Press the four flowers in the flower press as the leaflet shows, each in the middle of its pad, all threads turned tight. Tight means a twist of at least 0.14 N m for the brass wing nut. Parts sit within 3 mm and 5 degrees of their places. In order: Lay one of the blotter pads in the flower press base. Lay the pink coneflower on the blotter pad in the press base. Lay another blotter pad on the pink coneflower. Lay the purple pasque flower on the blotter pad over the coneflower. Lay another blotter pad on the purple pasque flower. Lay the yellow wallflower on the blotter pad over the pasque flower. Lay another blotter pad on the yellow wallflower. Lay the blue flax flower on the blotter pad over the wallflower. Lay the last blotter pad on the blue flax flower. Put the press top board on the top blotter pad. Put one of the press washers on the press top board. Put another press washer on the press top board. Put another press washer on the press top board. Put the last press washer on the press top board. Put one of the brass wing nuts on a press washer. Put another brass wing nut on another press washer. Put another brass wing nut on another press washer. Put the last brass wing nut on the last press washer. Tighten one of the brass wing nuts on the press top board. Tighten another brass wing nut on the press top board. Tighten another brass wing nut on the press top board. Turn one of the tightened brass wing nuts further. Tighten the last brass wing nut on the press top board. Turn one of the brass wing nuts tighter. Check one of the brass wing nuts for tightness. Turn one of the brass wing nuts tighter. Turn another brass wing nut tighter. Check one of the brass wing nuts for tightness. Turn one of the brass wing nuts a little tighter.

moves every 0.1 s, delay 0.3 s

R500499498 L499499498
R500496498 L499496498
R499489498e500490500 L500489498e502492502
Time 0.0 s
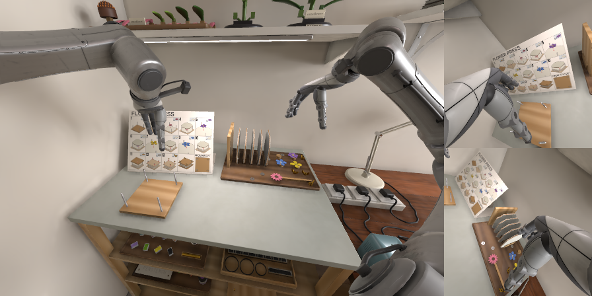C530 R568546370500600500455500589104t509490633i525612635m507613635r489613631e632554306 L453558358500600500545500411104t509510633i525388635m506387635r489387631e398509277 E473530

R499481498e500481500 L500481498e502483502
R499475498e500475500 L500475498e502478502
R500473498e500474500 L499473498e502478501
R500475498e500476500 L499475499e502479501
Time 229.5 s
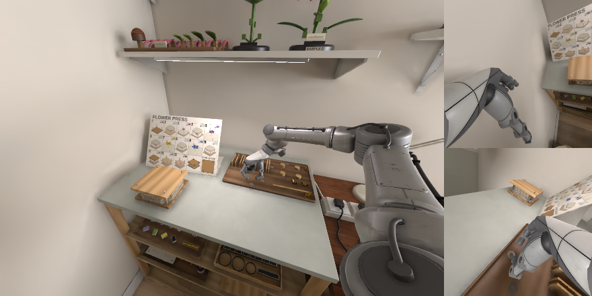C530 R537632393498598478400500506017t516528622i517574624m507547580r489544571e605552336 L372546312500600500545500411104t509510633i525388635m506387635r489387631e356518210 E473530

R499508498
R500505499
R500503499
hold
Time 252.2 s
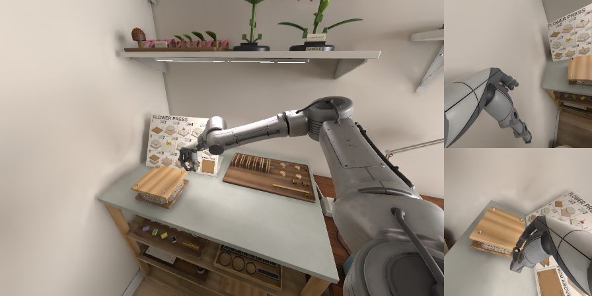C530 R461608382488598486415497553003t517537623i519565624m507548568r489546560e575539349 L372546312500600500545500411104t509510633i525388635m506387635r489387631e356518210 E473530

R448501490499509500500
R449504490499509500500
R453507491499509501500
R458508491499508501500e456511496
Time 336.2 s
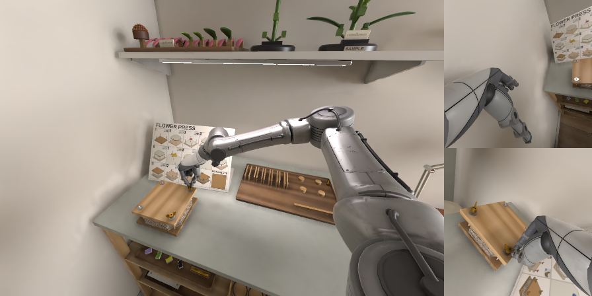C530 R468616370494600501400494503000t518544633i518557635m507549568r489547560e578545350 L383546290500600500545500411104t509510633i525388635m506387635r489387631e357518192 E473530

R504501498500519501500t503535481e505513499
R504501497500519501500t503535481
R503501497500519500500t503535481
R503500497500518500500t503535481
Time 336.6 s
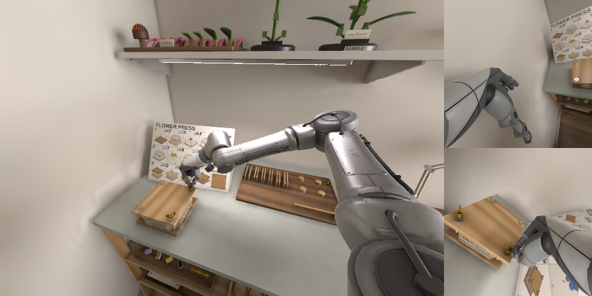C530 R469616370495600502405494529000t518544633i518557635m507549568r489547560e581547348 L383546290500600500545500411104t509510633i525388635m506387635r489387631e357518192 E473530

R502498497500512500500t503535481
R501497498t503535481
Rt503535481
R501497498t503535480
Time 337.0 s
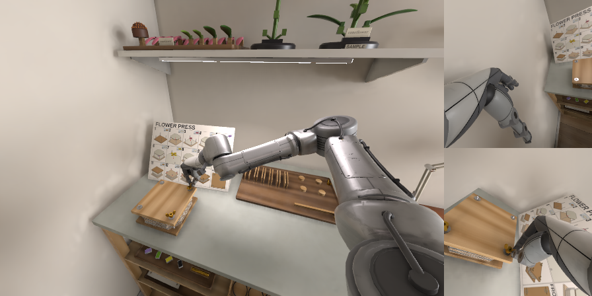C530 R470615369495600504415494553000t518544633i518557635m507549568r489547560e582551348 L383545290500600500545500411104t509510633i525388635m506387635r489387631e357518192 E473530

Rt503535480
R501497499t503535480
Rt503535480
Rt503535480
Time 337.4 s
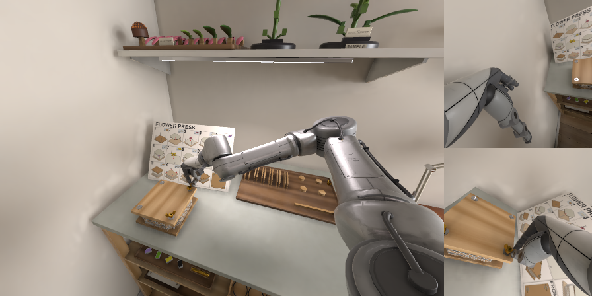C530 R470615369495600503416494555000t518544633i518557635m507549568r489547560e582552348 L383545290500600500545500411104t509510633i525388635m506387635r489387631e357518192 E473530

Rt502528487i506469483
R501498499t501510497i502489496
R501499499t500499500i500501500
R501500499
Rt500500499i499501499
R501499499t500500499
R501497499t500498500i500502500
R502490499t499493500i499507500m500499503r500498503
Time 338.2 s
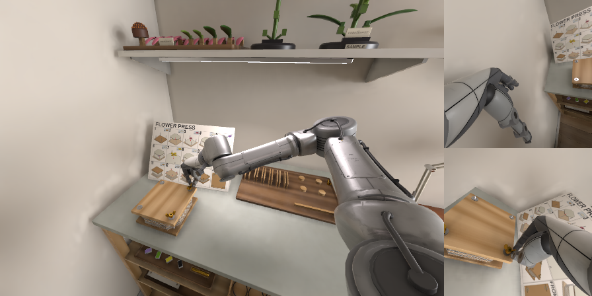C530 R470615369495600504416494554000t517542634i518559635m507549568r489547560e582552348 L383545290500600500545500411104t509510633i525388635m506387635r489387631e357518192 E473530

R503484500t498489500i499512500m500500505r500497507
R505483500t499491501i499509501m500499508r500497507
R505486500r500498507
R504491500m499501504
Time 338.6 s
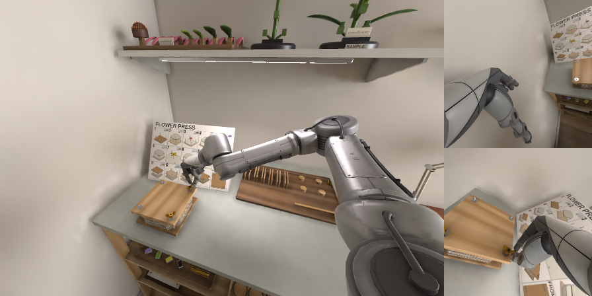C530 R470613369495600504416494554002t516538633i517563635m507548569r489546562e583551348 L383545290500600500545500411104t509510633i525388635m506387635r489387631e357518192 E473530

R502496500m499500502r500500503
Rm500500502
Rm500500502r500500501
Rm500500502r500500501
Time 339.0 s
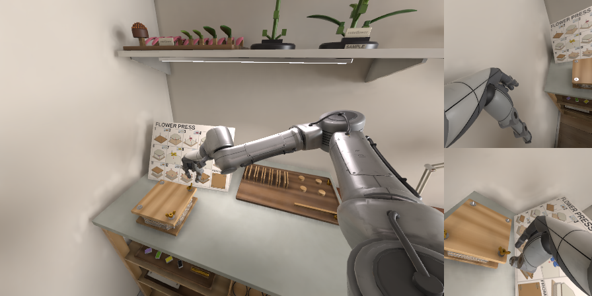C530 R472608369495600504416494554013t515530634i517571636m507548576r489543570e584547347 L383545290500600500545500411104t509510633i525388635m506387635r489387631e357518192 E473530

Rm500500502
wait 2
R507497501t501503500i500497500
R514493502499500500500t500506499i500493498r500500499
R525488505497500499500t500501500i499498500r500500501e517484491
R536485507496500499500t500501500r500500501e526477485
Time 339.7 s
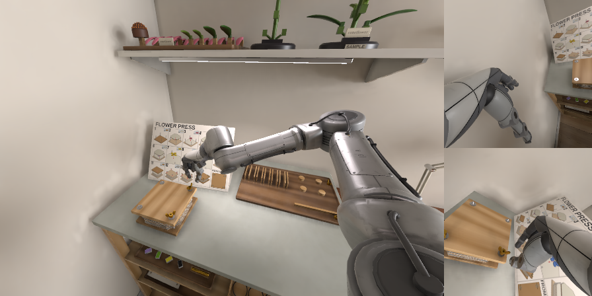C530 R471608369495600504416494554012t515530634i517570636m507547580r489543571e584547347 L383545290500600500545500411104t509510633i525388635m506387635r489387631e357518192 E473530

R545483508495499499500i500502501r500500501
R552484509494499498500
R554484510494499498500r500500499
R555488510495499498500
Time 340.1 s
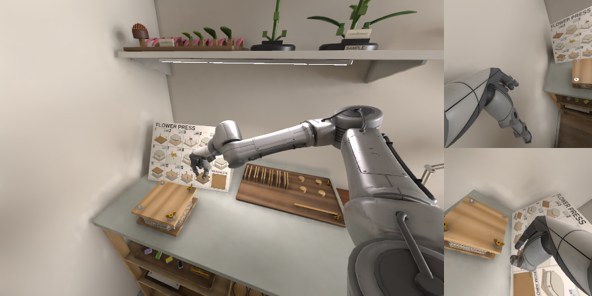C530 R481605371496600500416496555008t516533634i516567636m507547580r489543572e592542343 L383546290500600500545500411104t509510633i525388635m506387635r489387631e357518192 E473530

R555490509495498498500
R556492508495498498500
R557494508496498499500
R557497508496498499500
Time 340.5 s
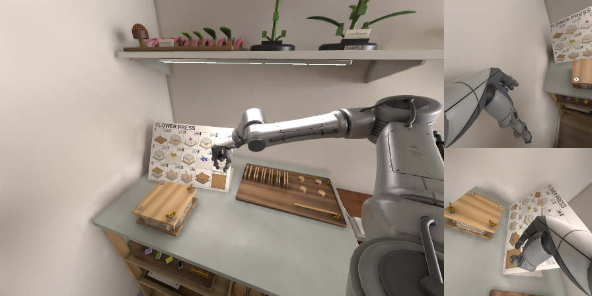C530 R503599375498600493416502553008t516534634i517568636m507547580r489543571e607534332 L383546290500600500545500411104t509510633i525388635m506387635r489387631e357518192 E473530

R557499508496498498500
R556501508497498498500
R556502508498497499500
R556504507498497499500
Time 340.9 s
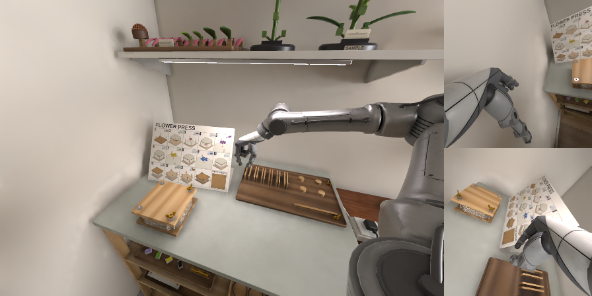C530 R527597379499599487414506551008t516534634i517568636m507547580r489543571e618531320 L383546290500600500545500411104t509510633i525388635m506387635r489387631e357518192 E473530

R556506507499497499500
R556507507500496500500
R555509506500496500500
R555510506501496500500
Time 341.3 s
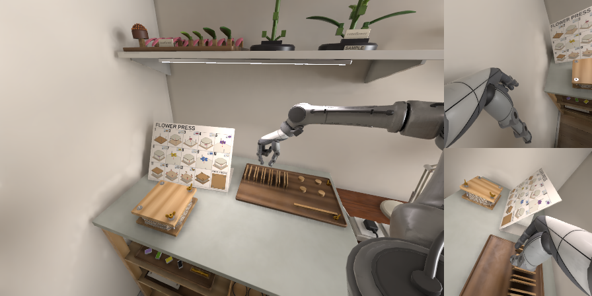C530 R550598382501599483412509547008t516534634i517568636m507547580r489543571e624529311 L383546290500600500545500411104t509510633i525388635m506387635r489387631e357518192 E473530

R554512507502495500500
R554513507502495500500
R554515506503495500500
R553517506503494500500
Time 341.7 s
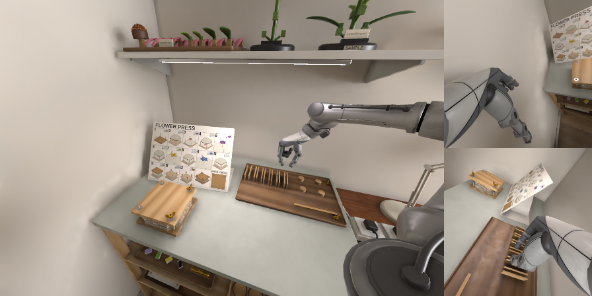C530 R574602385501599484410508542008t516534634i517568636m507547580r489543571e627529307 L383546290500600500545500411104t509510633i525388635m506387635r489387631e356518192 E473530

R553518506504494500500
R552519507505494500500e493508514
R549520506505494500500
R547519506505494500500
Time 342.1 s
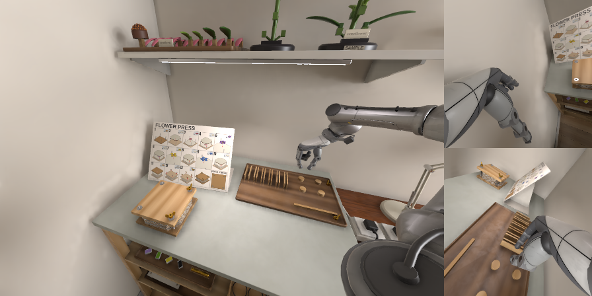C530 R597609389500599487407505536008t516534634i517568636m507547580r489543571e627531307 L383546290500600500545500411104t509510633i525388635m506387635r489387631e356518192 E473530

R542520505504495500500
R536517504504496500500
R528514503503496499500
R521510502503497499500
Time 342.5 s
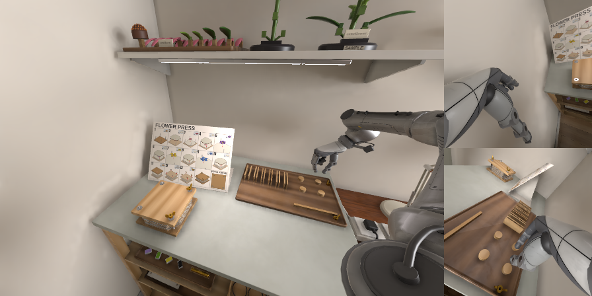C530 R618618392500600494404501528008t516534634i517568636m507547580r489543571e625536314 L383546290500600500545500411104t509510633i525388635m506387635r489387631e356518192 E473530

R513507501e495516509
R508504500e498514506
R504501499
hold
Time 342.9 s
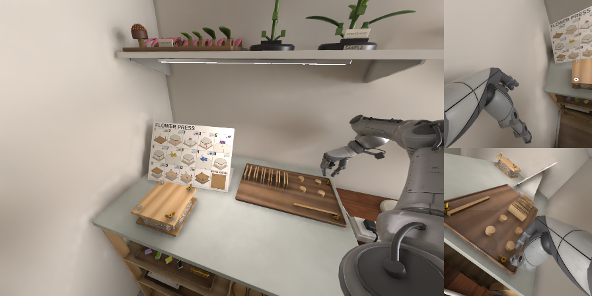C530 R631624394499600499402500522008t516534634i517568636m507547580r489543571e621545321 L383546290500600500545500411104t509510633i525388635m506387635r489387631e356518192 E473530

hold
R499498499501499500500
hold
R500499498500500500500
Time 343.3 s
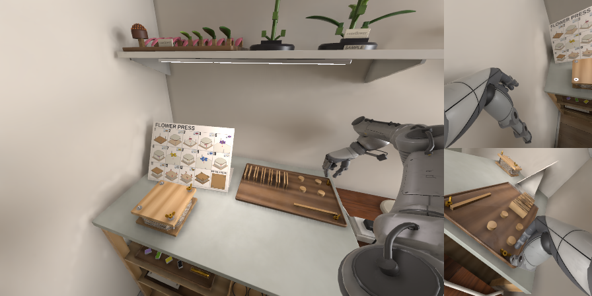C530 R633626394500600500402500522008t516534634i517568636m507547580r489543571e620548321 L383546290500600500545500411104t509510633i525388635m506387635r489387631e356518192 E473530

R500499498
hold
hold
hold
R499498498
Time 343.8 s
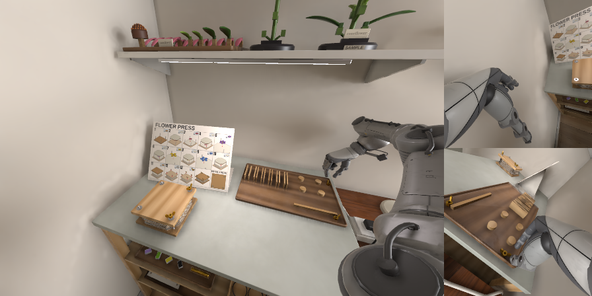C530 R633626394500600500402500521008t516534634i517568636m507547580r489543571e620548321 L383546290500600500545500411104t509510633i525388635m506387635r489387631e356518192 E473530

R498498498
hold
R499498499
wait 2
R499502499500498500500
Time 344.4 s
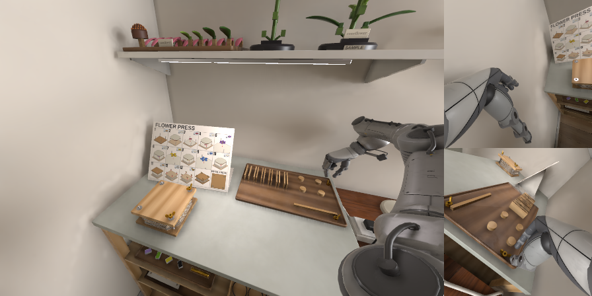C530 R633625394500600500402500522008t516534634i517568636m507547580r489543571e621547321 L383546290500600500545500411104t509510633i525388635m506387635r489387631e356518192 E473530

R498505499500496500500
R497510500500495500500
R497513500500494500500e494519507
R498514499 Le500499502
R500513498501498499500
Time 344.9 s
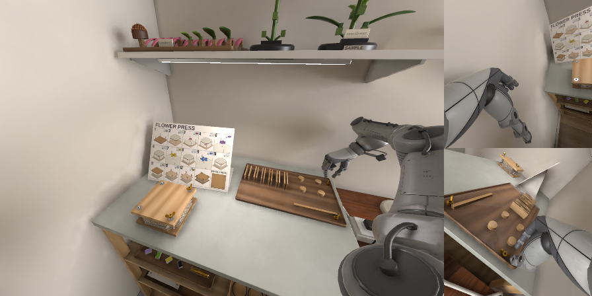C530 R632627395500600500402500519008t516534634i517568636m507547580r489543571e620549323 L383546290500600500545500411104t509510633i525388635m506387635r489387631e356518192 E473530

R499509499
R499504499
hold
hold
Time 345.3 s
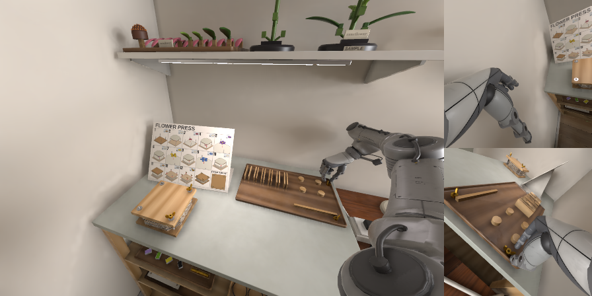C530 R632633395500600500401500513008t516534634i517568636m507547580r489543571e618556324 L383546290500600500545500411104t509510633i525388635m506387635r489387631e356518192 E473530

hold
Rt500499501
hold
R499501498
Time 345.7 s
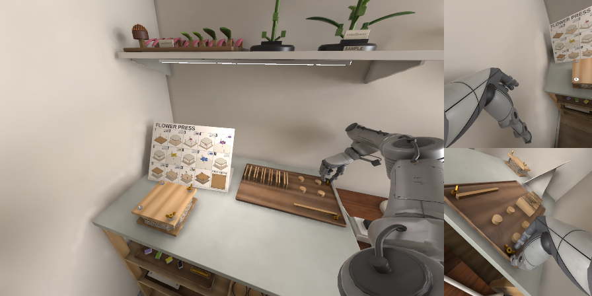C530 R632634395501600501401501513007t516534634i517568636m507547580r489543571e619556325 L383546290500600500545500411104t509510633i525388635m506387635r489387631e357518192 E473530

R499498498499500501500
R500491499e501502498
R500484499e503497496
R500480498e503492496
R499481498e501491497
R499485498e500493497
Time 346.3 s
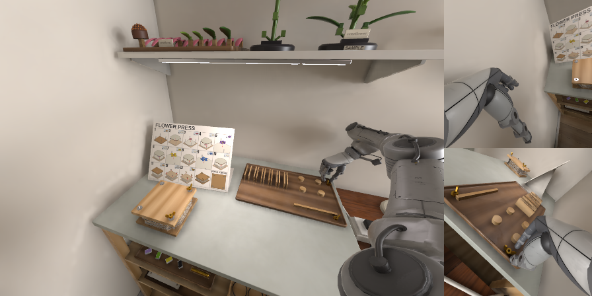C530 R632633395500600500401500513008t516533635i517568636m507547580r489543571e619556324 L383546290500600500545500411104t509510633i525388635m506387635r489387631e356518192 E473530

R499491499
R499495499
hold
R500498498
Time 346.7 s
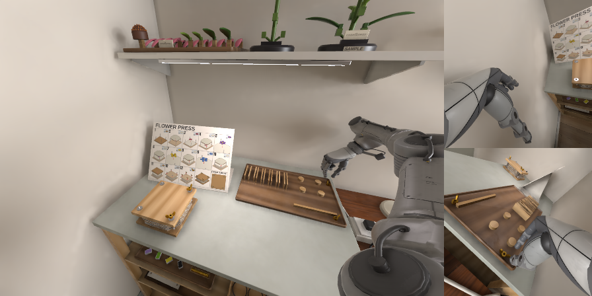C530 R632626395500600500401500513009t516533635i517568636m507547580r489543571e621553322 L383546290500600500545500411104t509510633i525388635m506387635r489387631e356518192 E473530

hold
Rt501503500i500497500
R499502499t501507498i501494498
R499506499501501500500t501503500i500498500
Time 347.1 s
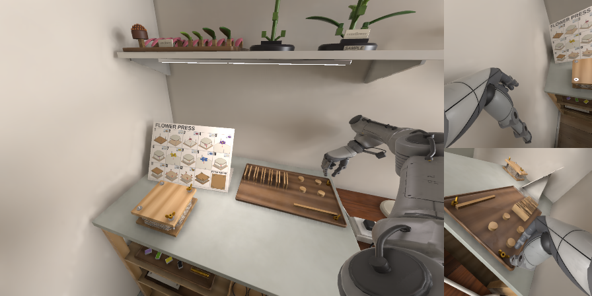C530 R632625395500600500401500513009t516533635i517568636m507547580r489543571e621552322 L383546290500600500545500411104t509510633i525388635m506387635r489387631e356518192 E473530

R499511498501502500500
R499514498500503500500
R498513498500502500500t500499500
R498509499
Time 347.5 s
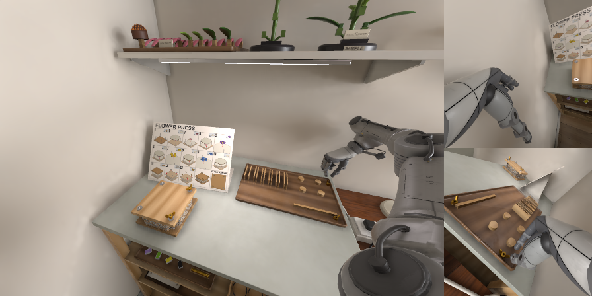C530 R632626395500600500401500513001t516538634i517563635m507547580r489543571e621553322 L383546290500600500545500411104t509510633i525388635m506387635r489387631e356518192 E473530

hold
R499500498
hold
R500498498500501500500
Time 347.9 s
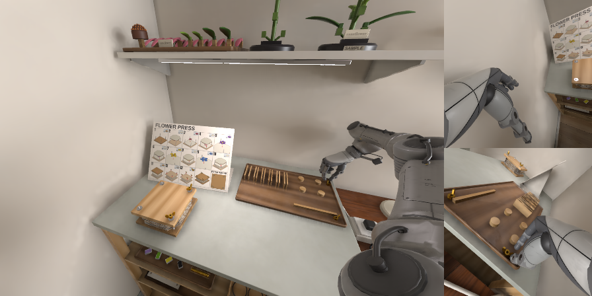C530 R631632395500600500401500516004t516536635i517565636m507547580r489543571e621555322 L383546290500600500545500411104t509510633i525388635m506387635r489387631e356518192 E473530

hold
hold
R499499499
hold
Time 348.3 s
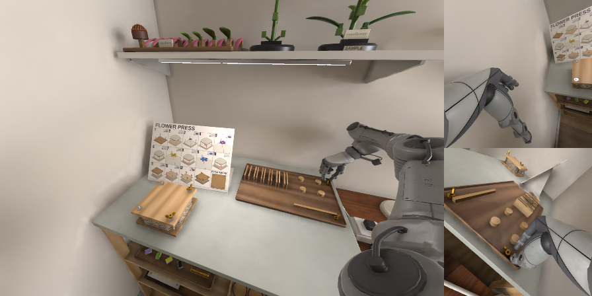C530 R631632395500600500401500516004t516536635i517565636m507547580r489543571e621555321 L383546290500600500545500411104t509510633i525388635m506387635r489387631e356518192 E473530

hold
R499499498
R499501499
R499503499
R499504499
R499503499
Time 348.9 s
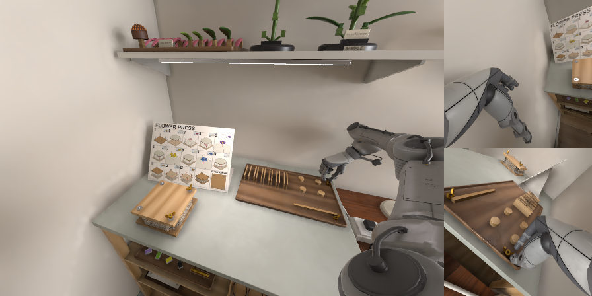C530 R631632395500600500401500517004t516536635i517565636m507547580r489543571e621555321 L383546290500600500545500411104t509510633i525388635m506387635r489387631e356518192 E473530

hold
R499503499
R499503499500499500500
hold
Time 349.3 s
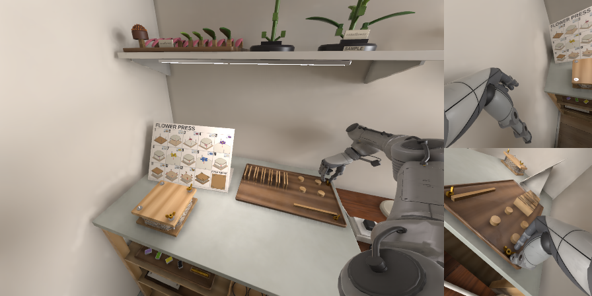C530 R631634395500600500401500517004t516536634i517565636m507547580r489543571e621556322 L383546290500600500545500411104t509510633i525388635m506387635r489387631e356518192 E473530

hold
R500501499t500504500i500495500
R500500498t501505500i501494500
Rt501505500i501493500
R499500498t501506500i501493500
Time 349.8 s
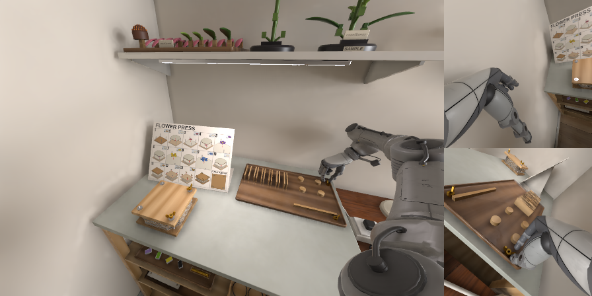C530 R631634395501600500401501516004t516536634i517565636m507547580r489543571e621556323 L383546290500600500545500411104t509510633i525388635m506387635r489387631e357518192 E473530

Rt501506499
Rt501507499
R499500499t501510497i501491497
R499499500t503525490i505476489m500500497r500500498
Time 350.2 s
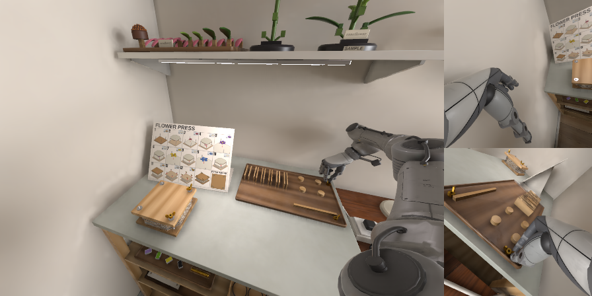C530 R632633395501600500401501516000t517539635i518558636m507547580r489543571e621556322 L383546290500600500545500411104t509510633i525388635m506387635r489387631e356518192 E473530

R497499501t505538480i508462478r500500497
R495498502t506543476i509460474m500500496r500500497
R495498503t506542476i509459474m500500497r500500497
R496498502t505542476m500500497r500500497
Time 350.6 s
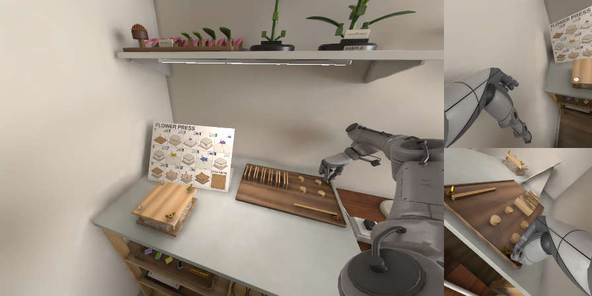C530 R631634395500600500401500516000t517541635i518555636m507548578r489543570e620556322 L383546290500600500545500411104t509510633i525388635m506387635r489387631e356518192 E473530

Rt505541476m500500497r500500497
R499499499t505541477i509458473m500500497r500501497
Rt505541477m500500497r500501497
Rt505540477m500500497r500501497
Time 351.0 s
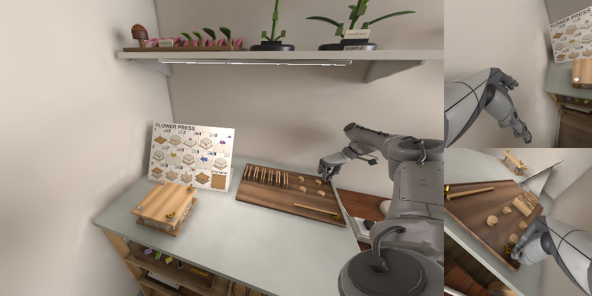C530 R630634397500600500401500516000t517543634i518555636m507548574r489543566e620557323 L383546290500600500545500411104t509510633i525388635m506387635r489387631e356518192 E473530

Rt504532485i507467482
Rt501511496i502488495m500500501r500500501
Rt500500499i500501500
Rt500499500
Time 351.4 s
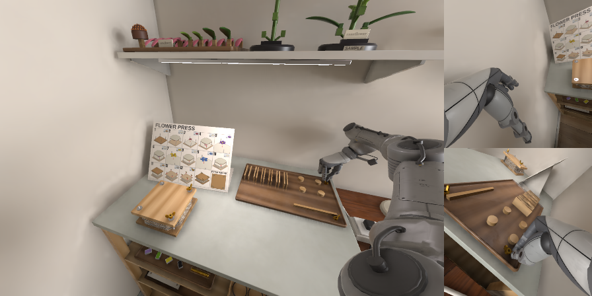C530 R630634397500600500401500516000t517543634i518555636m507548570r489545562e620557323 L383546290500600500545500411104t509510633i525388635m506387635r489387631e356518192 E473530

Ri500501500
hold
Rt500498500i500502500
Rt499495499i499507499m500500503r500499503
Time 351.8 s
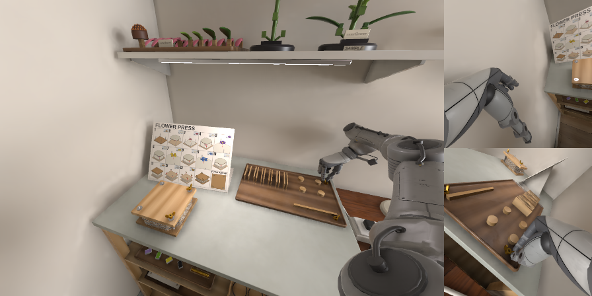C530 R630634397500600500401500516000t517540634i518558636m507548572r489545564e620557323 L383546290500600500545500411104t509510633i525388635m506387635r489387631e356518192 E473530

Rt499491499i499511498m500499505r500499505
Rt499495500i499508500m500500502r500499506
Rt500498500m500500502
Ri499500501m500500502r500500503
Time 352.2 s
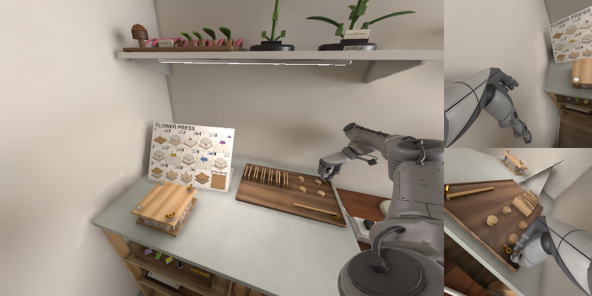C530 R630634397500600500401500516001t516537634i518561635m507548573r489544565e620557323 L383546290500600500545500411104t509510633i525388635m506387635r489387631e356518192 E473530

Rt500501500i500499500m500499504
hold
Rm500500502
hold
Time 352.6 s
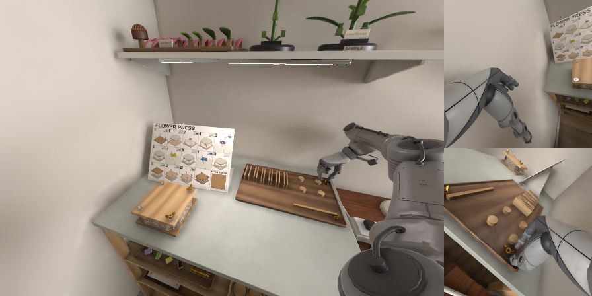C530 R630634397500600500401500516007t516534634i517568636m507547577r489543571e620557323 L383546290500600500545500411104t509510633i525388635m506387635r489387631e356518192 E473530

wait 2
R499499498500499500500i500499500
R499501497500498500500t501506498i501493498r500500499
R500502497500497500500t500501500i500499500r500500501
R500501497500497500500t500503499i500497499r500500499
Rt500509497i501492497m500500498r500500498
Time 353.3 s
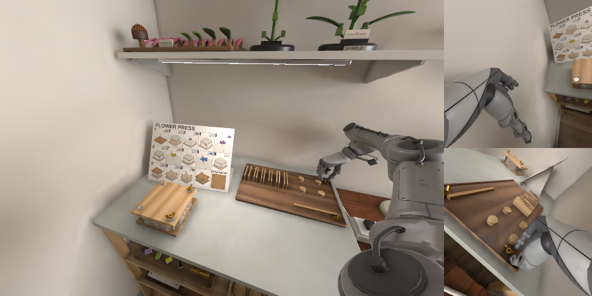C530 R629634397500600500401500515006t516534634i517567636m507547580r489543571e619557323 L383546290500600500545500411104t509510633i525388635m506387635r489387631e356518192 E473530

Rt502517494i503483493m500500496r500500497
Rt501515495r500500497
Rt500510497i502491497m500500497r500500497
R500499499t500513495i502487495m500500497r500500497
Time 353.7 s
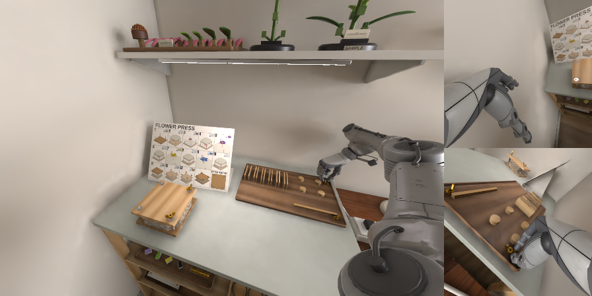C530 R630635396500600500401500512000t517541632i518559633m507547579r489543570e619558324 L383546290500600500545500411104t509510633i525388635m506387635r489387631e356518192 E473530

Rt502525488i504475487m500500497r500500497
Rt504531483i506470482m500500497r500501497
Rt504533482i506469481m500500497r500501497
Rt504532483i506469481m500500497r500501497
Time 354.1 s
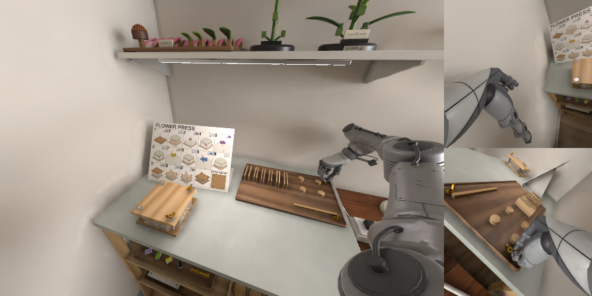C530 R630635396500600500401500512000t518543632i519557633m507547574r489543566e618559324 L383546290500600500545500411104t509510633i525388635m506387635r489387631e356518192 E473530

Rt504532483m500500497
Rt504532483m500501497r500501498
R499498498t504532483i507468481
R499497498t504532482r500501499
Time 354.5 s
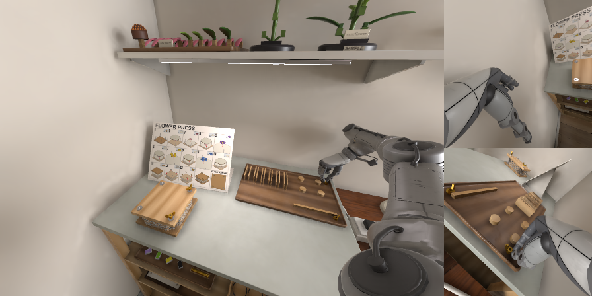C530 R630635396500600500401500512000t518544632i518557633m507547571r489545562e618559325 L383546290500600500545500411104t509510633i525388635m506387635r489387631e356518192 E473530

R499495498t504532482m500501499r500501499
R499492499t504532482i507468480
R500488499t504532482
R500484498t504532482
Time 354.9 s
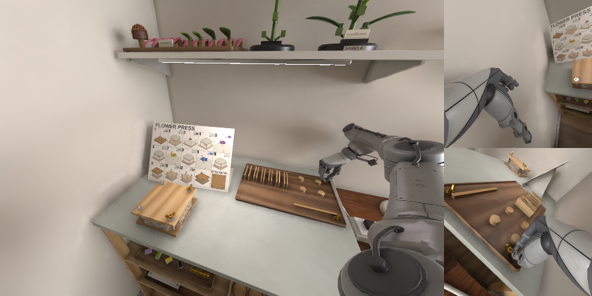C530 R630635396500600500401500512000t518544632i518557633m507548568r489546561e619558324 L383546290500600500545500411104t509510633i525388635m506387635r489387631e356518192 E473530

R499482498t504532482
R499482499t504532483
R499486499t504532483
R499491498t504532483
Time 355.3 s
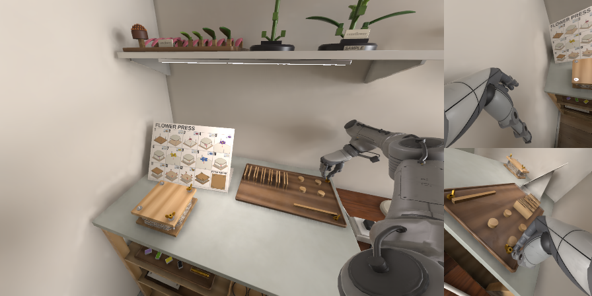C530 R630630396500600500401500512000t518544632i518557633m507549567r489546560e620556323 L383546290500600500545500411104t509510633i525388635m506387635r489387631e356518192 E473530

R500495498t504532482
Rt504532483
Rt504532483
Rt504532483
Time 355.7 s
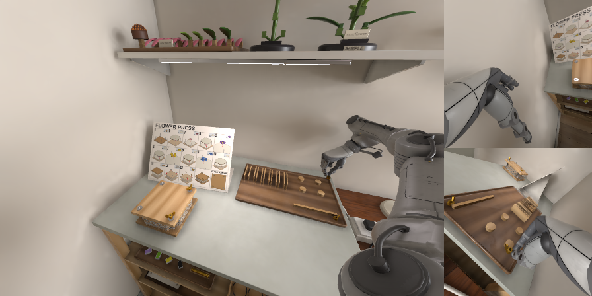C530 R630625396500600500401500512000t518544632i518557633m507549567r489546560e621553322 L383546290500600500545500411104t509510633i525388635m506387635r489387631e356518192 E473530

Rt504532483
Rt504532483
R498498498t504532482
R493497498500499500500t504532482
R486495497t503532482
R473491496500498500500t503532483
R461488494500497500500t503532483
